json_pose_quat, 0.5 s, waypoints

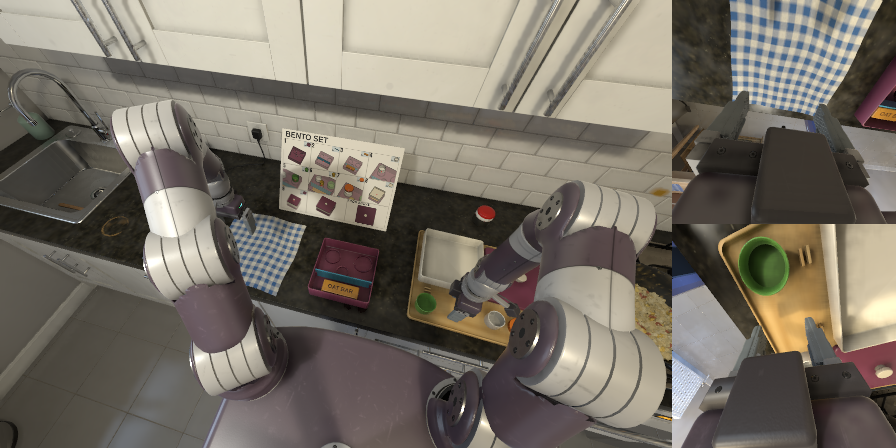R 348 -246 70, 1 0 -100, 98 -20 1, 58. L 394 426 168, 0 0 -100, 0 -100 0, 94. Base. Camera 13 19 828, 57 15 -81, 25 -97 0
{"right": {"position": [0.348, -0.246, 0.070], "rotation": [0.001, 0.773, 0.634, 0.004], "gripper": 0.058}, "left": {"position": [0.394, 0.426, 0.168], "rotation": [0.001, 1.000, 0.000, -0.001], "gripper": 0.094}, "base": [0.000, 0.000, 0.000]}

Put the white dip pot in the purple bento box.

{"right": {"position": [0.351, -0.378, 0.069], "rotation": [0.004, 0.794, 0.607, 0.002]}, "left": {"position": [0.394, 0.425, 0.168], "rotation": [0.000, 1.000, 0.000, 0.000]}}
